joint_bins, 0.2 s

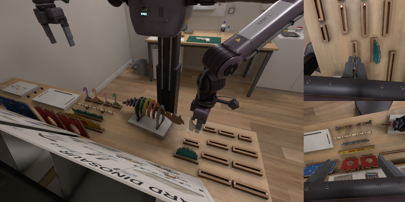R joints -17 134 24 119 -67 36 143, 412 -302 425, 0 0 -100, 0 100 0, 110. L joints 90 66 -121 110 -60 -11 36, 386 317 138, 1 0 -100, 100 -9 1, 6. Torso joints 855. Base. Camera 798 323 586, -68 -36 -64, -43 90 -5

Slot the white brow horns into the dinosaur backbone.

129 128 128 129 128 128 128 255 137 133 130 136 120 130 103 0 128 128 128 128
